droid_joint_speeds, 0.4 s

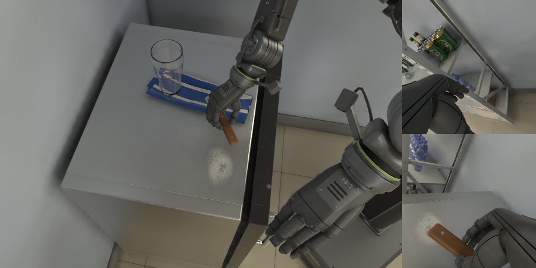R joints -21 116 -9 122 50 -24 87, 459 -362 81, 4 21 -98, 98 -20 -1, 19, tips 12 23 104, 17 54 105, 4 54 105, -11 53 102, -23 50 92. L joints 131 1 -115 75 -79 67 -109, 564 -73 319, 0 0 -100, -100 0 0, 81, tips 13 10 103, 18 -89 104, 3 -90 105, -11 -90 102, -24 -88 86. Torso joints 740. Camera 758 -43 775, -29 -41 -87, -83 56 1

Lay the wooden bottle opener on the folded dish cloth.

[-0.19, 0.55, -0.52, -0.32, -0.02, 1.28, -0.30, 0.96, 0.000, 0.000, 0.000, 0.000, 0.000, 0.000, 0.000, 0.000, 0.000, 0.000, 0.000, 0.000, 0.000, 0.000, 0.000, 0.00, 0.00, 0.00, 0.00, 0.00, 0.00, 0.00, 0.00, 0.000, 0.000, 0.000, 0.000, 0.000, 0.000, 0.000, 0.000, 0.000, 0.000, 0.000, 0.000, 0.000, 0.000, 0.000, 0.000]
